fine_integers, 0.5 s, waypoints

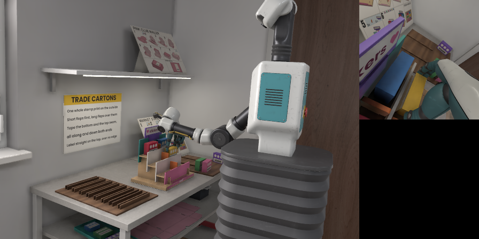R 566 -401 161, 16 -2 -99, -7 -100 1, 79, tips 15 0 125, 24 94 126, 6 94 126, -10 42 56, -22 42 51. Base. Camera -170 1167 575, 40 -90 -15, -91 -42 6
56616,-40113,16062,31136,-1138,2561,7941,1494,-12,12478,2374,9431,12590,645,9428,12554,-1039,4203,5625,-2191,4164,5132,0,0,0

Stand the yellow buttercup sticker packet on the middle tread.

56618,-40103,15977,31147,-1142,2554,8960,1488,-521,12444,2383,9930,12571,651,10051,12555,-1039,4103,5825,-2118,4078,5205,-3,18,0
